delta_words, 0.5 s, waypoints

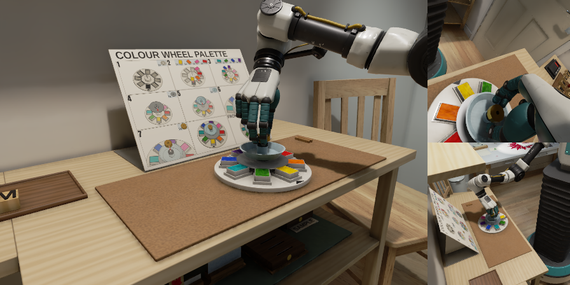R 102 166 601, 0 100 0, -45 0 -89, 34, tips 15 22 124, 24 71 125, 7 71 125, -10 40 66, -21 39 59. Base. Camera 256, 0 29 96, 100 1 0

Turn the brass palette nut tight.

R left 1 tipaway 0 close 25t501517496i499489498m500492498r500500497l501500497 B500500500
